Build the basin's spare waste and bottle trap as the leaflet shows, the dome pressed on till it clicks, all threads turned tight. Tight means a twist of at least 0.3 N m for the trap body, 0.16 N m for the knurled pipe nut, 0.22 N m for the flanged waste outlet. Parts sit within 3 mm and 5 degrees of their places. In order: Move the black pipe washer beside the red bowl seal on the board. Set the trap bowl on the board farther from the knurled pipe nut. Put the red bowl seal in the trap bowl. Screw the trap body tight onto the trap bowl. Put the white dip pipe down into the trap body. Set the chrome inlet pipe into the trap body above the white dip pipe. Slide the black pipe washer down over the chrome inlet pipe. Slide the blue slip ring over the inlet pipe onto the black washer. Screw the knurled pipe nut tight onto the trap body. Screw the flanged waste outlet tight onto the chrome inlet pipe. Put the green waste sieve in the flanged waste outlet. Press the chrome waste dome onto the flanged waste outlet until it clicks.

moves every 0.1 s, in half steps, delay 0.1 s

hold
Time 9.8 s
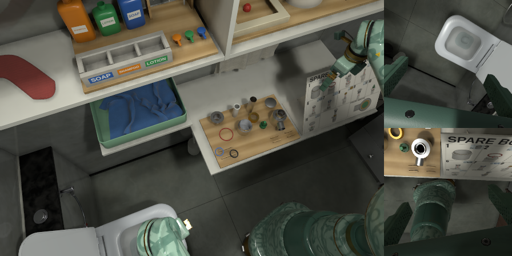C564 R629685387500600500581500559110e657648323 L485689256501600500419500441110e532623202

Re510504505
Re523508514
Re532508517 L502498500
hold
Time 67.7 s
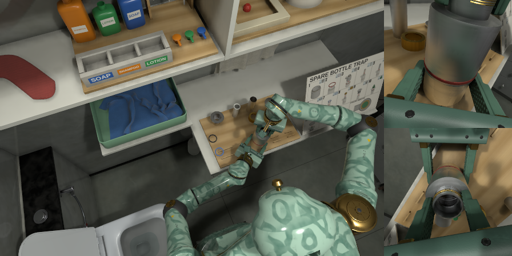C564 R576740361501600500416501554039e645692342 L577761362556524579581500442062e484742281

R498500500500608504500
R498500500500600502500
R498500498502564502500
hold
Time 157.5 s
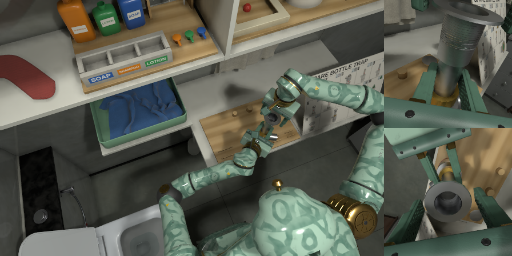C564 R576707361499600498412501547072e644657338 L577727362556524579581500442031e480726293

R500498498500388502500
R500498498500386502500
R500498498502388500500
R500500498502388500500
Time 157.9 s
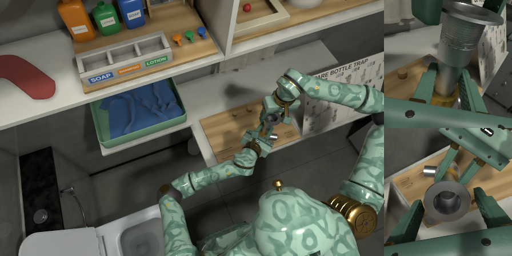C564 R576707361499600498406499466072e644656337 L577727362556524579581500442031e480726293

R500500500500388502500
R500498500500388502500
R500498498500388502500
R500498498500388500500e499486494
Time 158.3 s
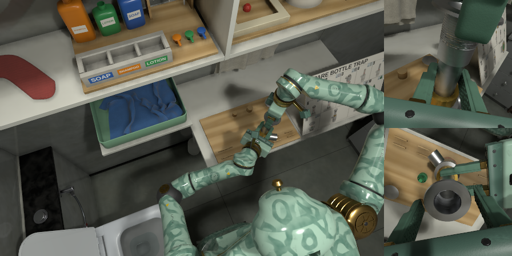C564 R576707361500600498462498408072e644655337 L577727362556524579581500442031e480726293

R500498500500388500500
R500498500500388502500
R500498498500388502500
R502500498500386502500
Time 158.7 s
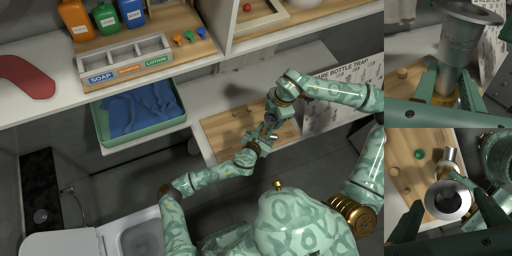C564 R576707361500600498543498410072e643653336 L577727362556524579581500442031e480726294

R500500498502386500500
R500498498502402500460
R500498498500478500460
R500500498498560500460
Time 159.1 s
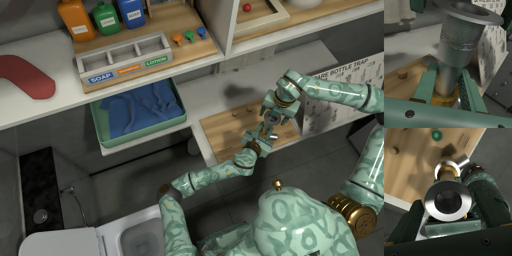C564 R576707361500600499592500460063e644652336 L577727362556524579581500442031e480726294

R500500500500602500490e498498500
R500500500500610498490
R500500498500608498490
R500500498500608500500
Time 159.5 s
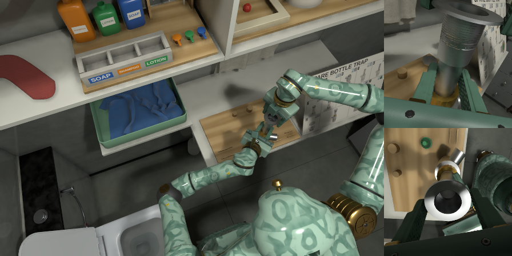C564 R576707361500600499543499410063e643652336 L577727362556524579581500442031e480726294

R500500498498608500500
R500500498498608498500
R500500498498608498500
R500500498498608500500
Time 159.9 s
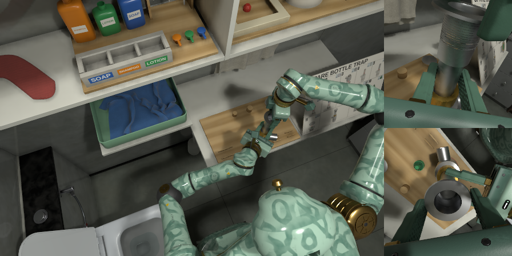C564 R576707361500600499465499406063e644654337 L577727362556524579581500442031e480726294

R500500498500610500500
R500500498500610500500
R498500498498608500500
R500500498498608500500e498502502
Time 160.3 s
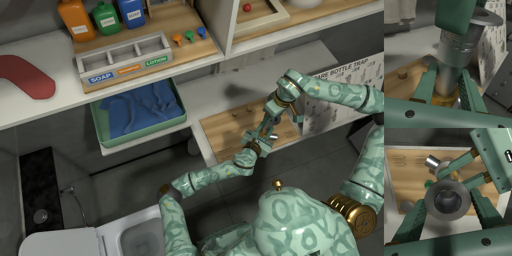C564 R576707361499600499408499460063e644656337 L577727362556524579581500442031e480726294

R500500498498608498500
R500500498500608498500
R500500498500608498500
R500500498500608498500
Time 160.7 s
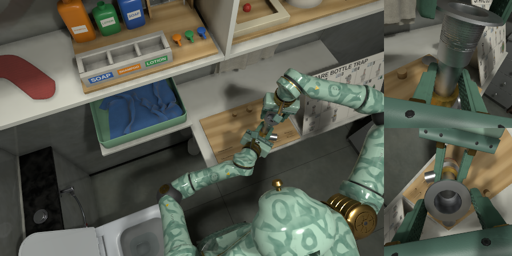C564 R576707361499600499408500538063e644658338 L577727362557524579581500442031e480727293

R498500498498608498500
R498500498498608498500
R500500498498608498500
R500500496498600500500
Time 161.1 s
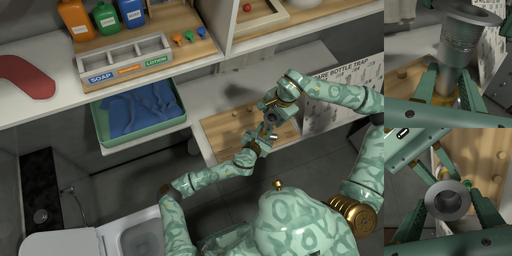C564 R576707361499600499463500593063e644660339 L577727362557524579581499442031e479726293

R500500496498564500500
R498500498498526500500
hold
hold
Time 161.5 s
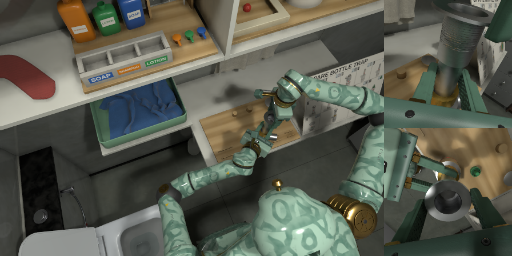C564 R576707361499600500499500600063e644661339 L577727362557524578581499441031e479726294

R500500498498502500513
hold
hold
hold
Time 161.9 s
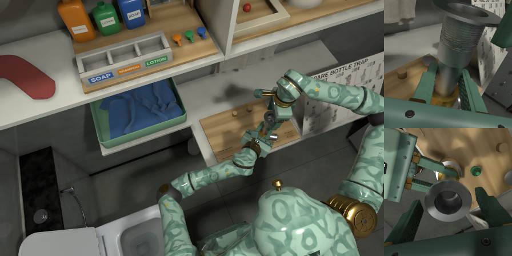C564 R576707361499600499500501600076e644661339 L577727362556524579581500442031e480726294

R502494498
R508474499500496500500
R522458500500490500500
R548480505502484500500
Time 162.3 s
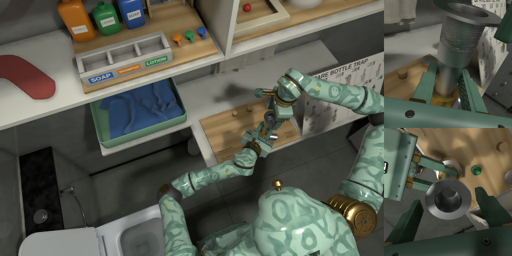C564 R577704361499600499498501600076e646659338 L577727362556524579581500442031e480726294

R567516515502478500500
R553546535500474500500e533520487
R527564553500474498460
R506570563502476498460
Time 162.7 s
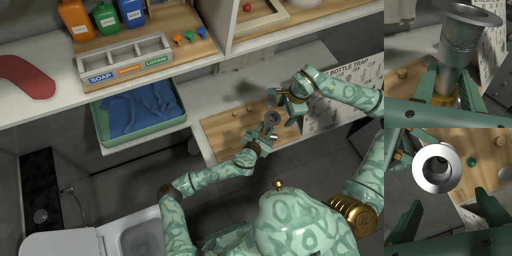C564 R588709366499600499482501598076e652663335 L577727362556524579582501442031e480727294

R500572566502476500461
R498572566502480500500
R494574562502484500500
R491580549502490500500
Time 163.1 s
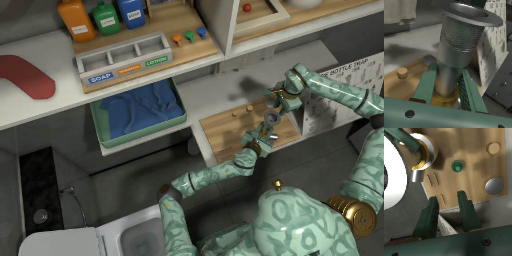C564 R588724380500600499466501594028e647669340 L577727362556524579581500442031e480726294

R491588531
R489590507
R489586491
R490570483
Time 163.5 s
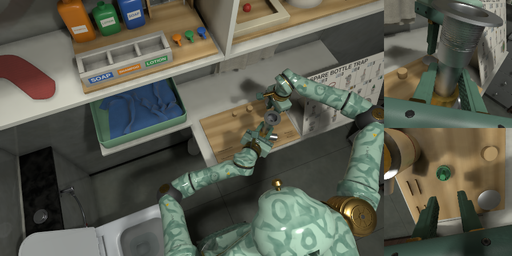C564 R586743385500600499463501593028e644678343 L577727362556524579581500442031e480726294

R492554483
R495530489
hold
hold
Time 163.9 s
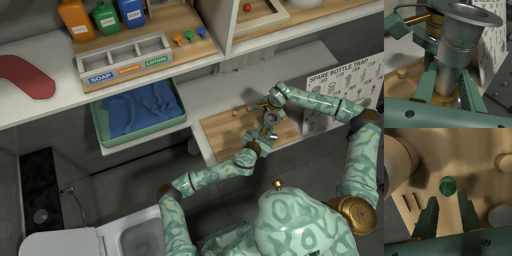C564 R585753383500600500464500593028e644682343 L577727362556524579581500442031e480726294

R500498498
R500500498
R500512498
R500522498
R502526498
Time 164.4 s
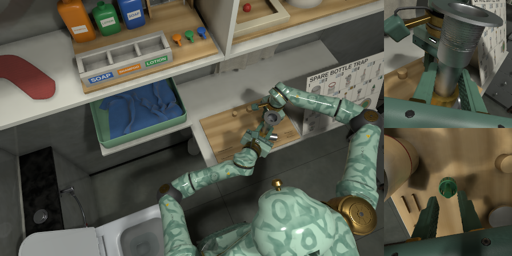C564 R585755383500600500463500593028e644683343 L577727362556524579581500442031e480726294

R500520500e496502502
R500510500
hold
hold
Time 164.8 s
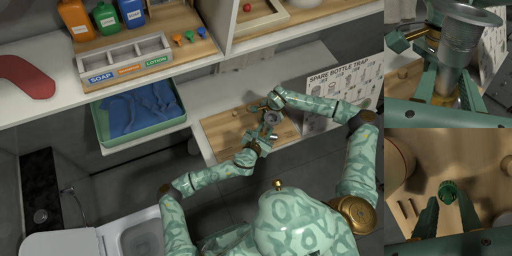C564 R585758383499600500464500593028e643684344 L577727362556524579581500442031e480726294

R500498498502500500472
hold
hold
hold
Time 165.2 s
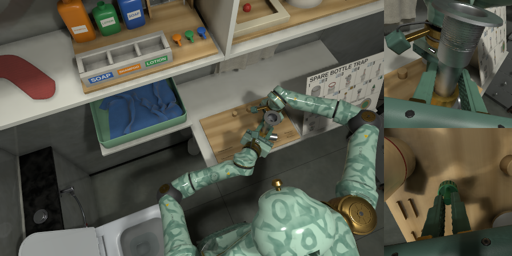C564 R585758383499600500464499593010e643684344 L577727362556524579581500442031e480726294

R500484498
R500456498
R500430500
R500412500
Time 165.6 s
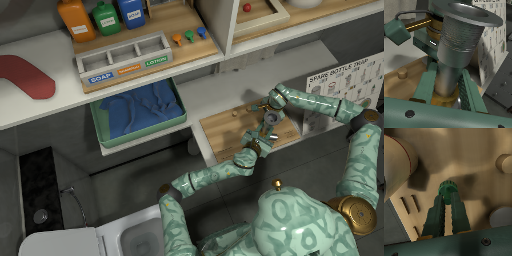C564 R585750383499600501463499593010e644680343 L577727362556524579581500442031e480726294

R500402498
R500400496
R498400496498502498500
R497400494498504498500
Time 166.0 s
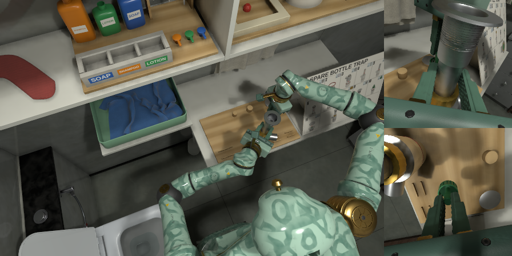C564 R585729382499600501464499593010e645670341 L577727362556524579581500442031e480726294

R495400491500508500500
R497400490500514500500
R495400487500516500500
R493400485498518498500
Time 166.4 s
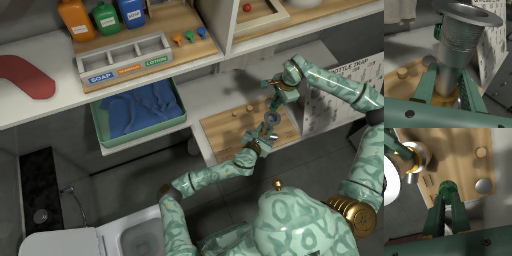C564 R584708380499600501472499596010e644661339 L577727362556524579581500442031e480726294

R492402479500518498500
R487408469500518500500
R481436452500516500500
R472476433500516500500e499482492
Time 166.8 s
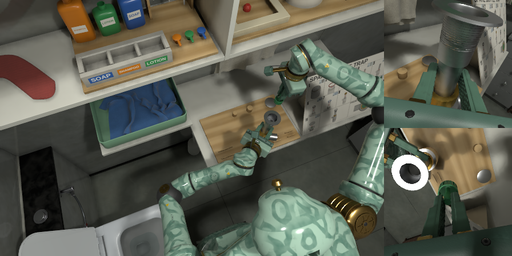C564 R581690374500600501485499599010e641651336 L577727362556524579581500442031e480726294

R471506429498514500500
R474518439498512502500
R482518458498508502500
hold
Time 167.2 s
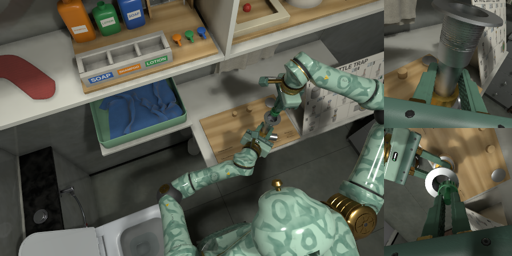C564 R576692362500600500494500600010e642652336 L577727362556524579581500442031e480726294

hold
hold
R500508498500500498500
R500516496
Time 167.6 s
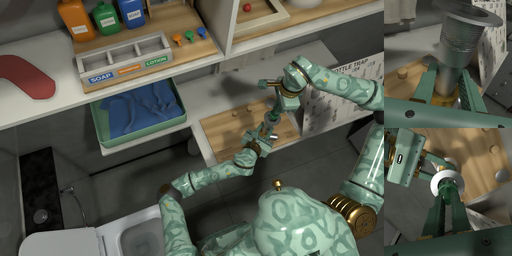C564 R576693361500600500494500600010e642653336 L577727362556524579581500442031e480726294

R500520498
R500522498
R500528498
R500532498
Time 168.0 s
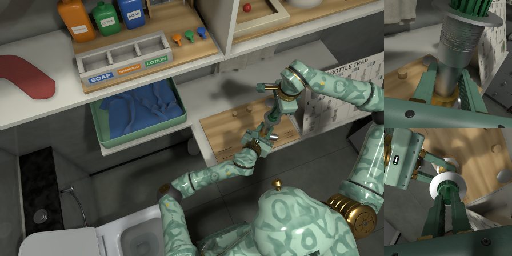C564 R576699361501600500494500600010e643655337 L577727362556524579581500442031e480726294

R498532500
R500530498
R500518498
hold
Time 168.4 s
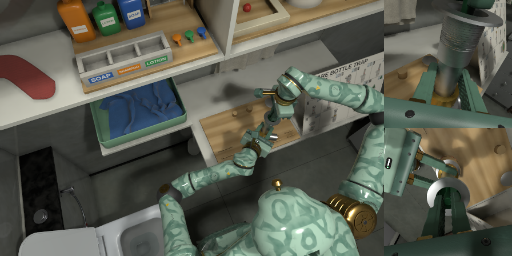C564 R576704361501600500494500600010e644659338 L577727362556524579581500442031e480726294

hold
R500500500500500500518
hold
hold
hold
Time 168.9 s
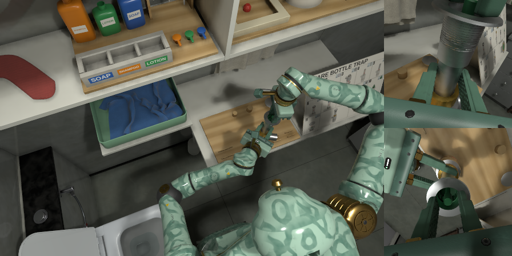C564 R576705361501600500494500600028e644659339 L577727362556524579581500442031e480726294

R502484504500502500500
R507460515500508500500
R517460536500516500500
R528486565500524500500
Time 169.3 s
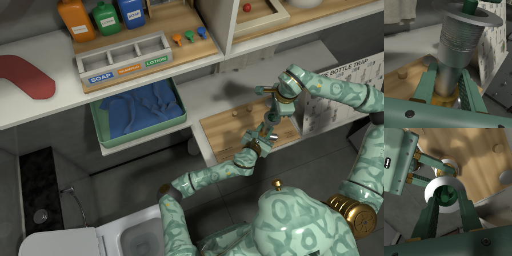C564 R577700363500600500498500600028e643656338 L577727362556524579581500442031e480726294

R536520582500528500500
R534550582502530500500
R529570571502530498540
R526580559502530500540
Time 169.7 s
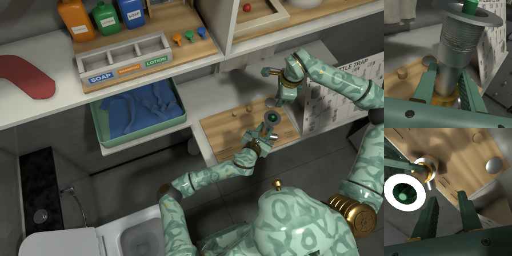C564 R584706380500600499519501598034e642661340 L577727362556524579581500442031e480726294

R525586555502530500521
R523590553502530500500
R521590552502530500500
R521590552502530500500
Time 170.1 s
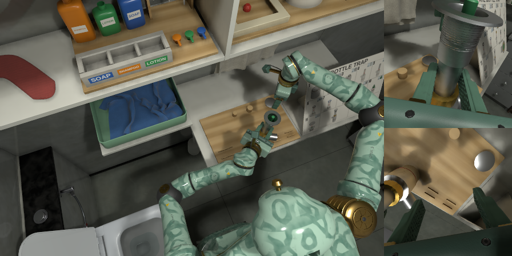C564 R589724392500600499540501592070e641671343 L577727362556524579581500442031e480726294

R521590552502530500500
R521590550502530500500
R523588551502530500500
R521584552502530500500
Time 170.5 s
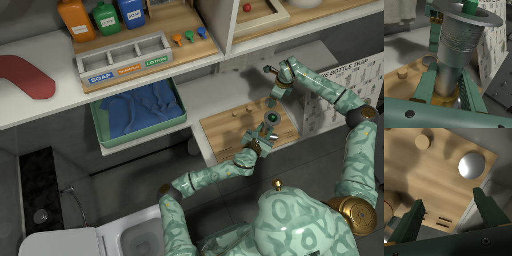C564 R594743403501600499559500580070e636682346 L577727362556524579581500442031e480726294

R519574548502526500500
R516562540502522500500
R512542525504514500500
R503518510504506500500
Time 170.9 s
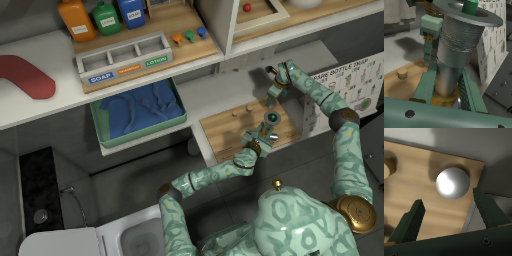C564 R598758412500600499573500568070e628690348 L577727362556524579581500442031e480726294

hold
hold
hold
R500518502
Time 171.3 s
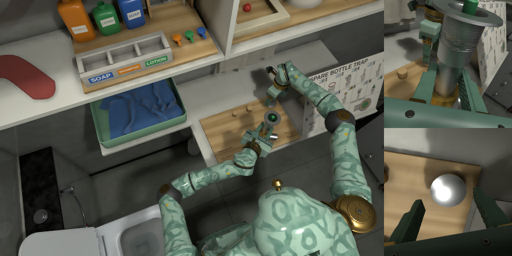C564 R598759413500600500574500567070e628691348 L577727362556524579581500442031e480726294

R500536502
R500538500
R500528500500500500500
R500516498
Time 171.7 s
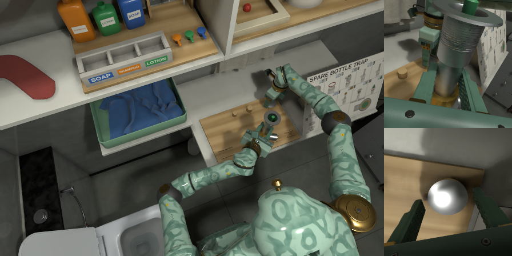C564 R598766414500600500574500567070e625695348 L577727362556524579581500442031e480726294

hold
hold
R500498498500500500460
R500498500500500500460
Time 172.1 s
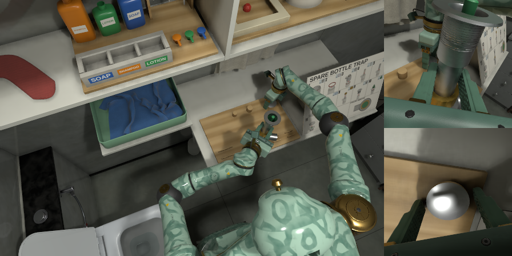C564 R598767414500600500574500567065e625695348 L577727362556524579581500442031e480726294

R500498500500500500460
R500498498500500500490
R498494496500500500490
R495472487500498500490
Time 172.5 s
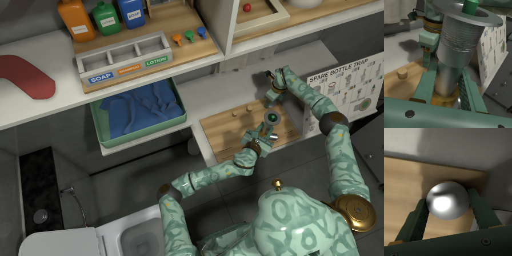C564 R598767413500600500574500567057e625695348 L577727362556524579581500442031e480726294

R492446477
R488426463500496500500e549448493
R481420450500494500500
R477416444498494500500
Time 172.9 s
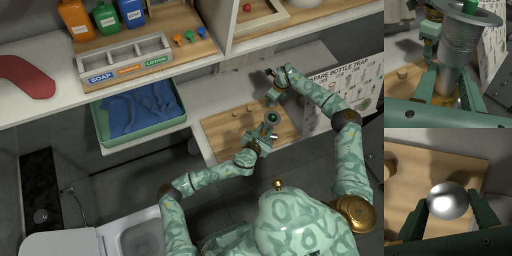C564 R595753407501600501572499570057e635686347 L577727362556524579581500442031e480727294

R480414442498494502500
R480414442498494502500
R480414442498494500500
R479412444498494500500
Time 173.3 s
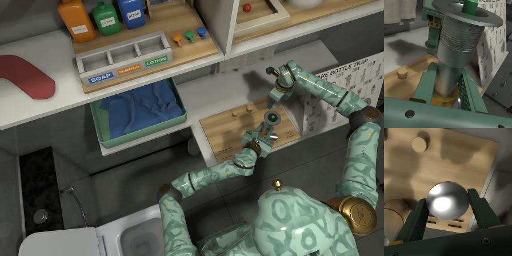C564 R591735395500600501568499573057e642676344 L577727362556524579581500442031e480727294

R479412448498494500500
R483408452498494500500
R484404458498494500500
R486402462498494500500
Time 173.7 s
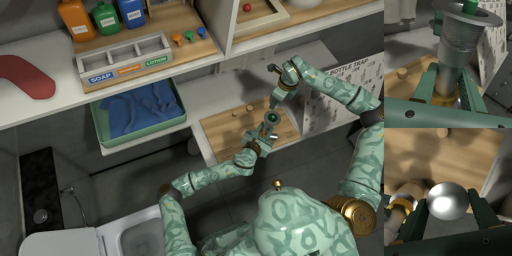C564 R587716385500600501565500576057e645667341 L577727362556524579581500442031e480727294

R484402462498494500500
R478408458498494500500
R468420453500494500500
R453456445500494498500
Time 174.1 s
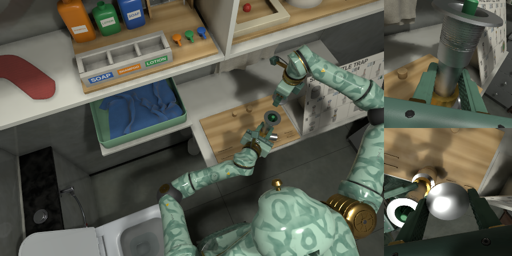C564 R582698376500600501562500579057e643658339 L577727362556524579581500442031e480727294

R441492442498494500500e471486507
R445514448498494500500
R456518459
R476512476500498502500
